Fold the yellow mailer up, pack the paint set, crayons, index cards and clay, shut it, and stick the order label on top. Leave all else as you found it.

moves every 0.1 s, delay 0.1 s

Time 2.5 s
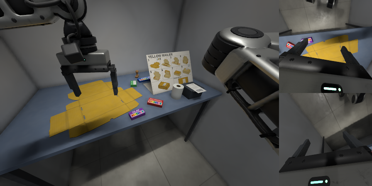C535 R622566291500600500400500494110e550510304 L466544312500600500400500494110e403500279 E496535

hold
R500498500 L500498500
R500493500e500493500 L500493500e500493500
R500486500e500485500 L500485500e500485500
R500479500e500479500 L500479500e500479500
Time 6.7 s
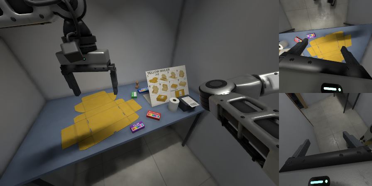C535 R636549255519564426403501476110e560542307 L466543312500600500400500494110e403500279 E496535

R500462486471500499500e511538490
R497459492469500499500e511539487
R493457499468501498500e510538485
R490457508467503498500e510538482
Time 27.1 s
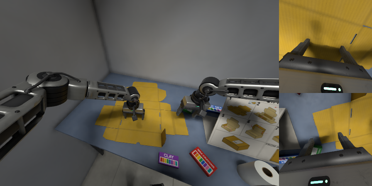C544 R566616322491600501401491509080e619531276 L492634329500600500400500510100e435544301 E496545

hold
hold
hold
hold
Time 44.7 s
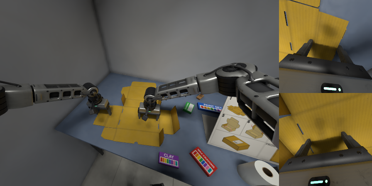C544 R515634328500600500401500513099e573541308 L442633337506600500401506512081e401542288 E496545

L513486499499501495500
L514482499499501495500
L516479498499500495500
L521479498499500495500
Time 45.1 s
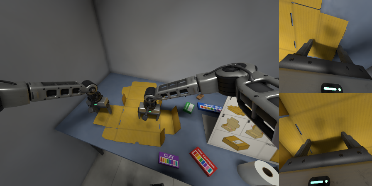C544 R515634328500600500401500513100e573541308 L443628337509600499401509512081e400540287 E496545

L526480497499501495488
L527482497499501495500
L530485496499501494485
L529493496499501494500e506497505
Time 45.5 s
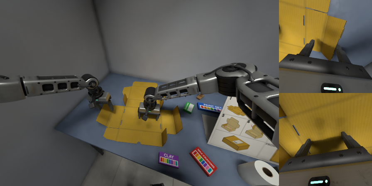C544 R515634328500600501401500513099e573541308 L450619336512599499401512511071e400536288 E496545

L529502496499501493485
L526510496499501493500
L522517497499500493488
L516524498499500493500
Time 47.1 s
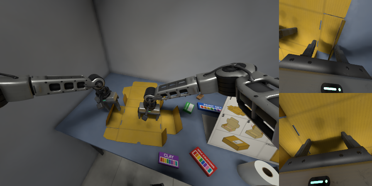C544 R515634328500600501401500513099e573541308 L461617334519598498403519512060e402537290 E496545

L493485474500500504500
L496494463
L497500458500500502500
L497506456500500503500
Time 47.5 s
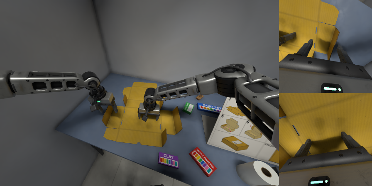C544 R515635328500600501401500513099e572542308 L457611324512599499402512512080e396531285 E496545

L497512459
L498526473
L499537488e504515503
L500527497
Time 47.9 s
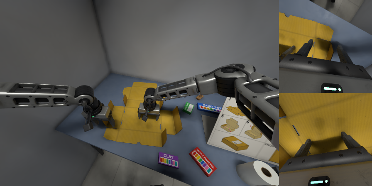C544 R515635328500600501401500513099e572542308 L456617308509600499401509512080e391533280 E496545

L500509501
hold
L500501501500500501500
L500501501
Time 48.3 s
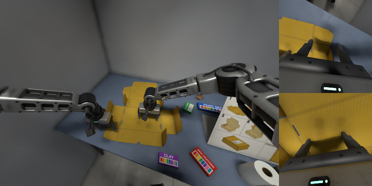C544 R515634328500600501401500513099e573541308 L456623307509600499401509512080e392535281 E496545

hold
L501503501
L507518500
L512532500
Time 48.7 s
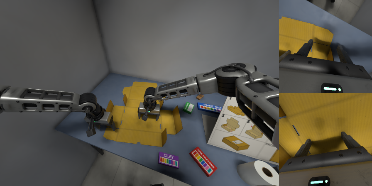C544 R515634328500600501401500513099e573541308 L456623307508600499401508512080e393535282 E496545

L509529500
L504518500
L504508500
L507504500
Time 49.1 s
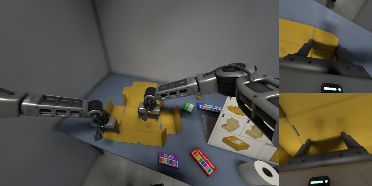C544 R515634328500600500401500513099e573541307 L459633307508600499401508512080e398541285 E496545

L509503499
L511502499
L509500499
L508496499
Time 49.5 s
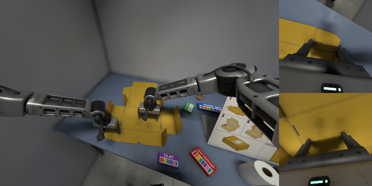C544 R515634328500600501401500513099e573541308 L461634307506600499401506512082e400542287 E496545

L509490499499500495500
L509484500500500495500
L512480500500501495500
L516478500500501495500
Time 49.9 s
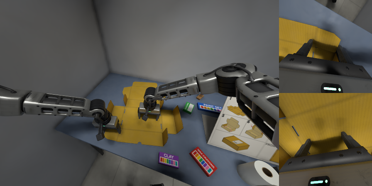C544 R515634328500600500401500513099e573541307 L462630306508600499401508511081e399540286 E496545

L521477499500501495500
L525478499500501495488
L528481499499501494500
L531485498499502493484
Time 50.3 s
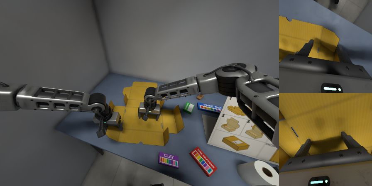C544 R515634328500600501401500513099e573541308 L467621306510600499401510511072e399536287 E496545

L531493498500501493500
L530503498499501492485e512505508
L527512498499501492500
L522519498499501493489
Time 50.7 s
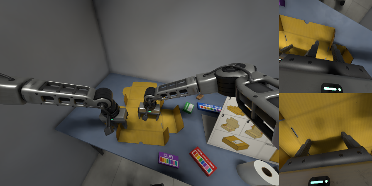C544 R515634328500600501401500512099e573541308 L479614305517599498402517511041e404535291 E496545

L516526498499500493500
L513527498499500493500
L509524499499500492500
L505523500499500493500
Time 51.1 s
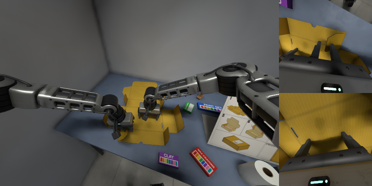C544 R515633328500600501401500513099e573541307 L487622303526597497404526511030e408541292 E496545

L501519501499500495500
L500512501500500497500
L497496501500500501500
L494482501501500505510
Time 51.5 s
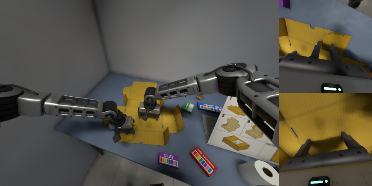C544 R515634328500600501401500513099e573541307 L488630303533594496406534511030e407547290 E496545

L489473503501500508500
L483470503501500511520
L480471503501500511500
L480474503501499509524
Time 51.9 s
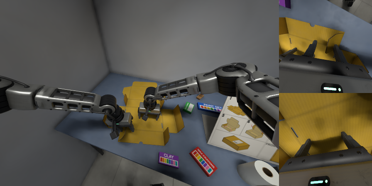C544 R515634328500600501401500513099e573541308 L483620304523597498403523512060e406539291 E496545

L485479502500495506500
L492483501499490502500
L496490501499486501500
L497497500499484501500e498496499
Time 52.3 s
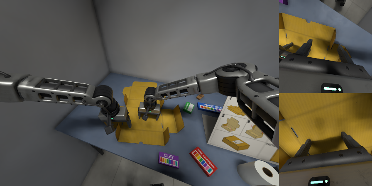C544 R515634328500600501401500513099e573541307 L477610304514599500401514504084e403532290 E496545

L497500500499483500500
L497501500499482500500
L497501500499482500500
L496501501500482501500
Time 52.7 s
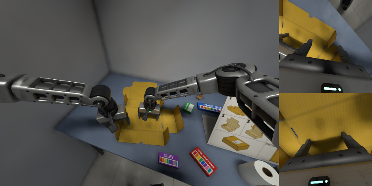C544 R515634328500600501401500513099e573541307 L476609304513599502403513479084e402532289 E496545

L496501500500482501500
L496501500499482500500
L496501500499483500500
L496501500499483501500
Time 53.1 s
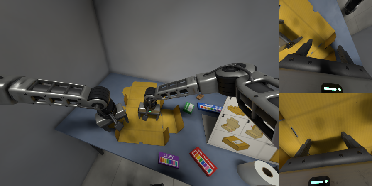C544 R515634328500600501401500513099e573541307 L474609304511599505412512453084e400533289 E496545

L496501500500482501500e500499500
L496501500500482500500
L496501500499482500500
L496501500499482501500
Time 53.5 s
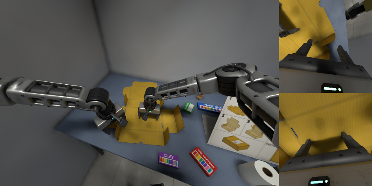C544 R515634328500600501401500513099e573541307 L473609303509599507428512432084e400533288 E496545

L496501501499483501500
L497501500499483500500
L496501500500482500500
L496501500500482501500
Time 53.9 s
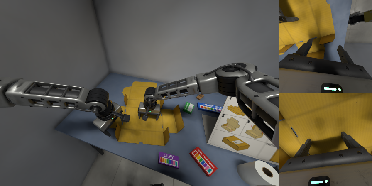C544 R515634328500600501401500513099e573541307 L471610303506599508448510415084e399534288 E496545

L496501501499482501500
L497501501499483500500
L496501500499483500500
L496500500500483501500
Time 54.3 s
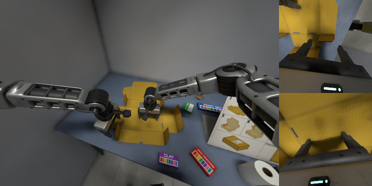C544 R515634328500600501401500513099e573541307 L469610303503600509472509404084e399536287 E496545

L498500500500489501500e500498501
hold
L500501501
hold
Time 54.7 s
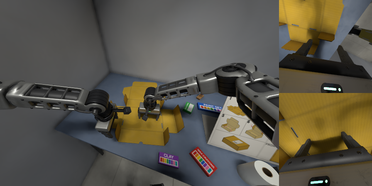C544 R515634328500600501401500513099e573541307 L468610303501600509488509401084e399536287 E496545

L501503501
R499510498 L505517501500499500500
R499512498 L509532502500497500500
R500513498 L507539503
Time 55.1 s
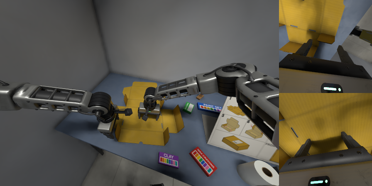C544 R515634328500600501401500513099e573541308 L470615303501600509489509401084e400537288 E496545

L503535504
L501519507
L501502511
L501491513
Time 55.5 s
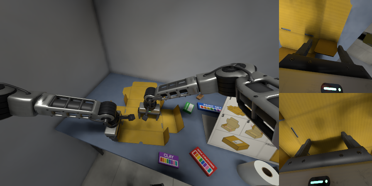C544 R515634328500600501401500513099e573541308 L471626305501600509491509401084e405545290 E496545

L501485515
L501481520
L502480526
L503483532e505486506
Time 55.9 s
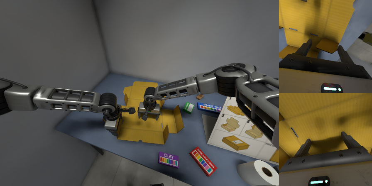C544 R515634329500600501401500513100e573542308 L472619310501600508491508401085e405542291 E496545

L503487537
L502493539
L502501538
L502508534
